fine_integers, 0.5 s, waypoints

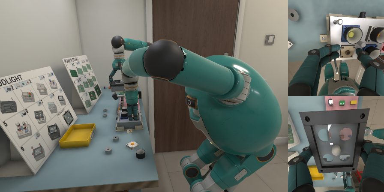R 505 -194 159, -3 0 -100, -100 -1 3, 105, tips 0 -62 146, 12 60 147, -12 60 147. L 447 68 52, -1 -14 -99, -2 -99 14, 42, tips 0 61 146, 12 3 140, -12 2 140. Base. Camera 437 776 365, -6 -96 -28, -100 7 -3
50518,-19435,15914,22195,-21990,-302,10483,0,-6171,14630,1151,6028,14683,-1152,6016,14727,44665,6774,5199,29993,-261,-86,4190,0,6140,14572,1152,250,13960,-1151,229,13965,0,0,0

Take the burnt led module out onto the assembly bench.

50540,-19434,16026,22198,-21992,-305,9017,0,-4728,14796,1151,4851,14800,-1152,4757,14849,44664,6774,4999,29998,-259,-112,3005,0,5346,14574,1152,775,13502,-1152,782,13516,-14,0,-1
